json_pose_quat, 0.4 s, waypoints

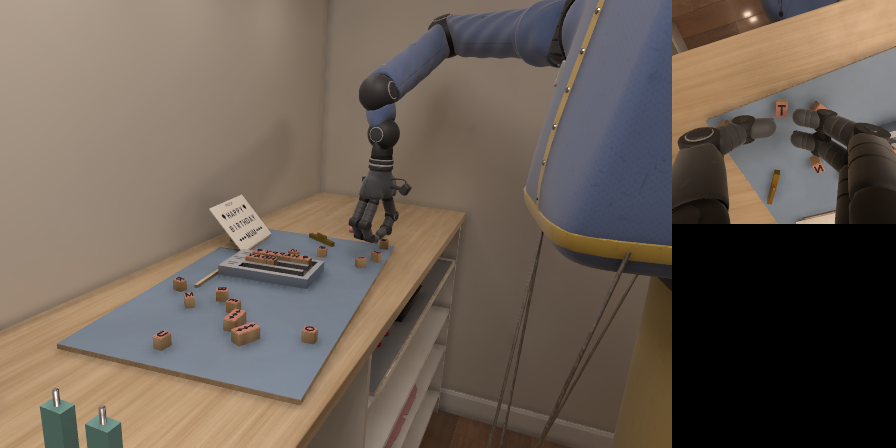R 474 -349 68, 1 1 -100, 48 88 1, 18, tips 0 -21 159, 15 19 160, -15 19 161. Base. Camera 328 868 455, 19 -94 -28, -98 -21 5
{"arm": {"position": [0.474, -0.349, 0.068], "rotation": [0.003, 0.250, 0.968, 0.004], "gripper": 0.018, "thumb": [0.000, -0.021, 0.159], "index": [0.015, 0.019, 0.160], "middle": [-0.015, 0.019, 0.161]}, "base": [0.000, 0.000, 0.000]}

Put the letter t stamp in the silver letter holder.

{"arm": {"position": [0.467, -0.349, 0.033], "rotation": [0.001, 0.241, 0.971, 0.004], "thumb": [0.000, -0.022, 0.159], "middle": [-0.015, 0.020, 0.160]}}
